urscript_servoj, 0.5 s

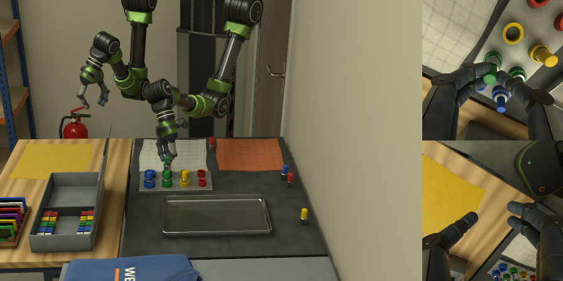R joints -3 6 140 -22 -109 -161, 440 -243 988, 0 0 -100, -86 51 0, 40, tips 0 -29 145, 12 28 146, -12 28 146. L joints -16 22 100 -35 -103 -126, 585 131 906, -3 -4 -100, 61 79 -5, 7, tips 0 12 145, 12 -12 146, -12 -12 147. Torso joints 577. Base. Camera 2124 862 1868, -83 -31 -46, -36 93 2
servoj([-0.0468, 0.0975, 2.4514, -0.3805, -1.9094, -2.8115]) # right
rq_move(174) # right
set_thumb([0.000, -0.029, 0.145]) # right
set_index([0.012, 0.028, 0.146]) # right
set_middle([-0.012, 0.028, 0.146]) # right
servoj([-0.2854, 0.3823, 1.7439, -0.6176, -1.8030, -2.1907]) # left
rq_move(241) # left
set_thumb([0.000, 0.012, 0.145]) # left
set_index([0.012, -0.012, 0.146]) # left
set_middle([-0.012, -0.012, 0.147]) # left
set_torso([0.577])
set_base([0.000, 0.000, 0.0000])

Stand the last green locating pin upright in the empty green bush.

rq_move(175) # right
set_thumb([0.000, -0.029, 0.146]) # right
servoj([-0.2829, 0.3678, 1.7247, -0.6123, -1.7742, -2.1726]) # left
rq_move(255) # left
set_thumb([0.000, -0.001, 0.140]) # left
set_index([0.012, -0.002, 0.142]) # left
set_middle([-0.012, 0.001, 0.141]) # left
set_base([0.000, 0.000, -0.0001])
